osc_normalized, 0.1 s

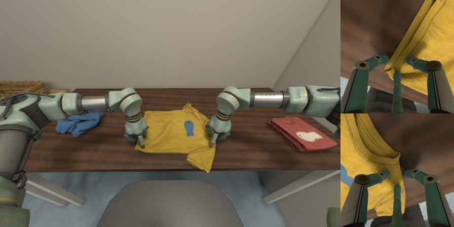R 468 -222 822, 0 0 -100, -87 -50 0, 39, tips 0 -27 147, 24 14 147, -24 14 147. L 457 151 822, 0 0 -100, 87 -50 0, 44, tips 0 30 147, 26 -15 146, -26 -15 147. Base. Head 0 40. Camera 111 0 1292, 76 0 -65, 0 -100 0

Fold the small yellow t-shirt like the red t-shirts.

[0.000, 0.000, -0.009, 0.000, 0.000, 0.000, 0.45, 0.000, 0.000, 0.000, 0.000, 0.000, 0.000, 0.000, 0.000, 0.000, 0.001, 0.000, -0.009, 0.000, 0.000, 0.000, 0.38, 0.000, 0.000, 0.000, 0.000, 0.000, 0.000, 0.000, 0.000, 0.000, 0.000, 0.000, 0.000, 0.000, 0.000]
